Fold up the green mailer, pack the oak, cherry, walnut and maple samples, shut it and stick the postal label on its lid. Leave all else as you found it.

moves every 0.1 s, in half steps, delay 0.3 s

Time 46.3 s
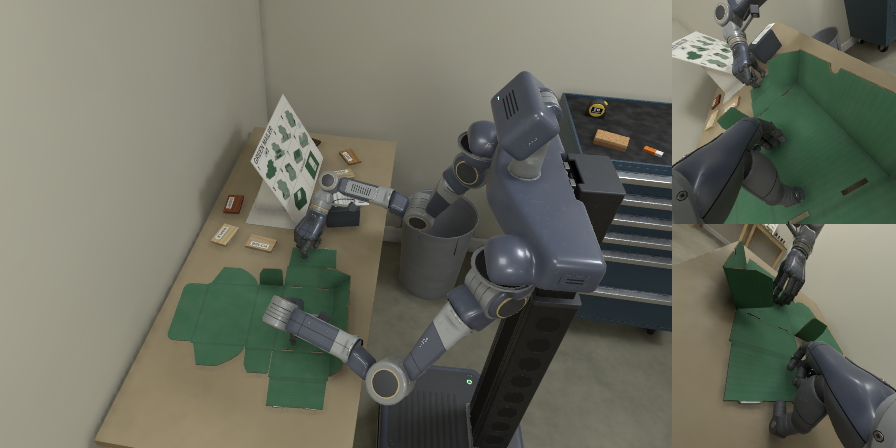C543 R487811553491598484453481414030t514515607i516578608m506543575r490540566l478539559e572773561 L479808478499600500490500400072t515497625i521411625m504409625r488408622l473408608e535758408

R500464484t503502499
R499458478
R499458472t503503498
R498462468
R498468464t503503498
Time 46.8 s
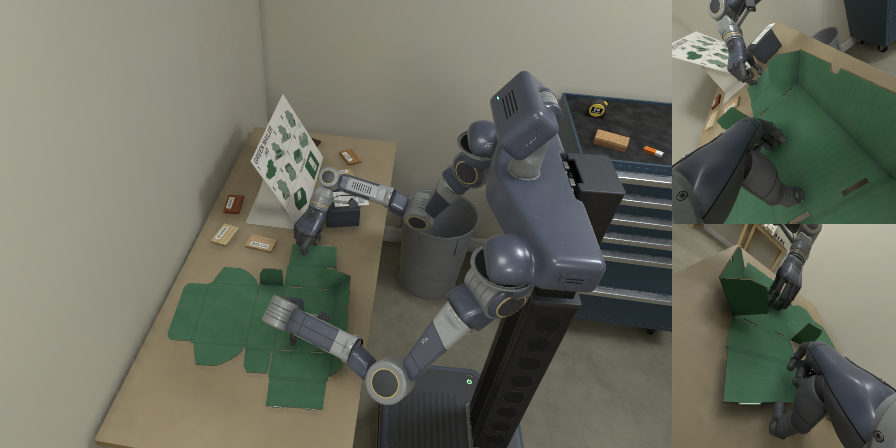C543 R487806552490598484453481414031t514514608i516578608m506543575r490540566l478539559e572773561 L479808478499600500490500400072t515497625i521411625m504409625r488408622l473408608e535758408

R498476468t503503499
R502492500e501498510
R504512534t502501499
R504538550t499499500
R503562544t498498501
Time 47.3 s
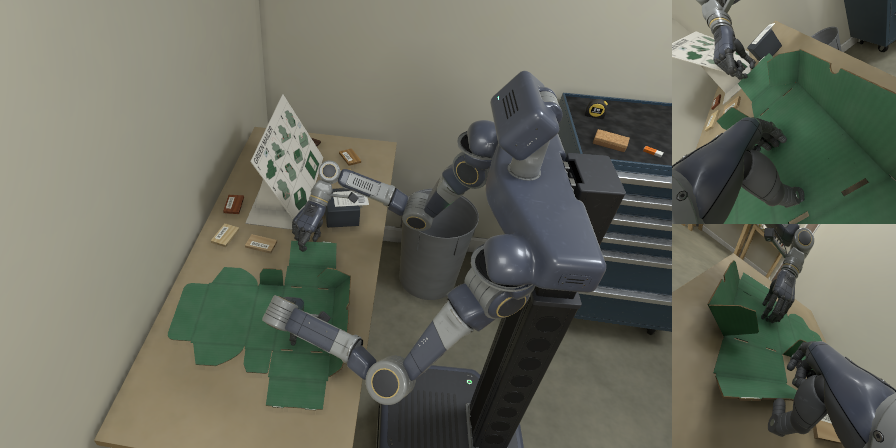C543 R486796546490598484453481414028t516517606i516578608m506543575r490540566l478539559e571772561 L479808478499600501490500400072t515497625i521411625m504409625r488408622l473408608e535758408

R503564524
R500552502
R497528474
R497506456
R499488456
